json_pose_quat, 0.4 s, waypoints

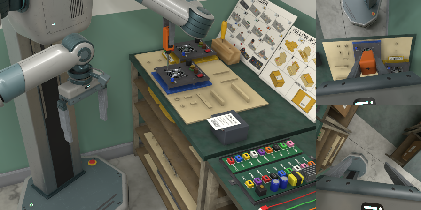R 467 -232 299, 0 0 -100, 0 -100 0, 128. L 190 513 233, 0 0 -100, -92 39 0, 42. Base. Camera 1229 -819 1027, -52 64 -57, 77 64 1
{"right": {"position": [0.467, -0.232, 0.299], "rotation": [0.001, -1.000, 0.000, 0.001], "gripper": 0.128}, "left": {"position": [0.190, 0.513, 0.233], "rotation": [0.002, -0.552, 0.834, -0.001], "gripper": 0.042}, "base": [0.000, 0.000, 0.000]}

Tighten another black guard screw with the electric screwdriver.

{"right": {"position": [0.467, -0.231, 0.300]}, "left": {"position": [0.162, 0.528, 0.221], "rotation": [0.002, -0.550, 0.835, 0.000], "gripper": 0.032}, "base": [0.000, 0.000, -0.001]}
